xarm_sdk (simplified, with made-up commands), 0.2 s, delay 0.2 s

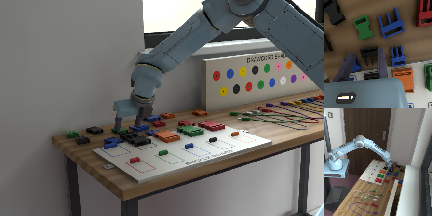R 737 -108 841, 46 -19 -87, -39 -92 0, 55. Base. Camera -1 738 1160, 58 -78 -24, -80 -60 -3
arm.set_servo_cartesian([736.8, -107.6, 840.9, -179.8, -29.9, -23.1])
arm.set_gripper_position(644)
base.move(0.0, 0.0, 0.0)

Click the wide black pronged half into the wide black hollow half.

arm.set_servo_cartesian([736.8, -107.8, 833.0, -179.8, -30.1, -23.0])
arm.set_gripper_position(638)
base.move(0.2, -0.1, 0.0)
